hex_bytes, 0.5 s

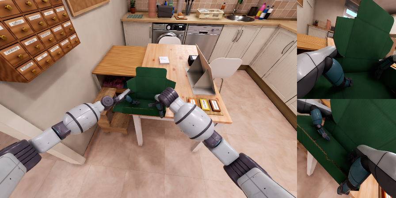R 81 649 489, 8 100 -6, -15 7 99, 104, tips 21 -4 153, 30 119 155, 7 120 154. L -81 655 597, 80 60 7, -11 26 -96, 54, tips 22 -23 153, 29 -91 155, 5 -105 154. Base. Head 4 48. Camera 1424, 0 74 67, 100 0 0

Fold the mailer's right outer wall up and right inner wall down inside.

81C7D084B8268477F12A08008008008008008007F57F08007FC7FC7FA8078027EC783800800800800800800800800800800800800800800
